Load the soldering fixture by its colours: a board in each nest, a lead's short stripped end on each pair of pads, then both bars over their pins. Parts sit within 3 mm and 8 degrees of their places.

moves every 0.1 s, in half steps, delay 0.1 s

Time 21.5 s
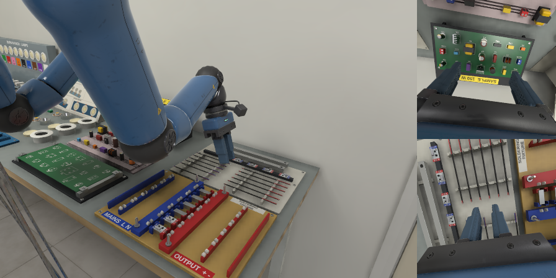C523 R520591425528594480445499417023e476546362 L437562483526587542418497557094e385554402

R541504572
R531512558
R521518538
R510518518
R501514506
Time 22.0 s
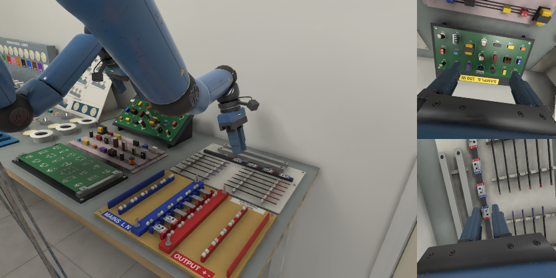C523 R530594443528594480445499417023e485530381 L437562484526587542418497557094e385554402

R499508502
R498504499
hold
hold
hold
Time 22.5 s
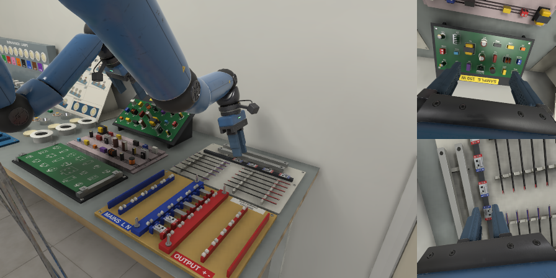C523 R530595444528594481445500416023e485530381 L437562483527587542418497557094e385554402

R500508500
R498516499
R498520499
R500518500
R500512500
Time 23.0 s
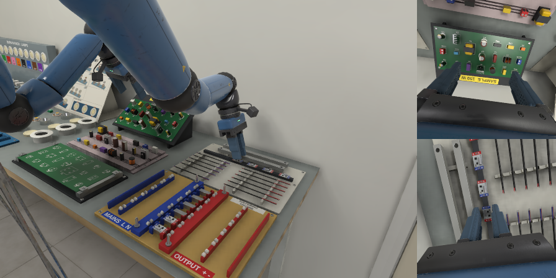C523 R530599444528594481445500416023e485530381 L437562483527587542418497557094e385554402

R500506500500500500490
R500502500
hold
hold
R500496500
